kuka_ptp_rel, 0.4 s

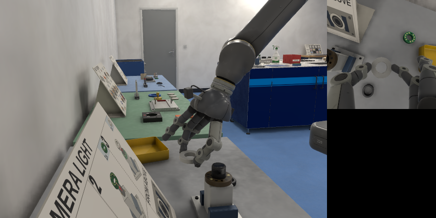R joints 6 9 -3 127 9 20 59, 583 -57 94, 46 0 -89, 9 -99 5, 52, tips 0 -39 176, 30 102 173, 0 37 178, -30 107 171. Torso joints 692. Base. Camera 865 568 376, -30 -92 -23, -95 32 -2

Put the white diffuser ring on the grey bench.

PTP_REL {A1 2.78, A2 6.83, A3 1.94, A4 1.39, A5 5.46, A6 -8.99, A7 -1.61}
GRIP(37.8)
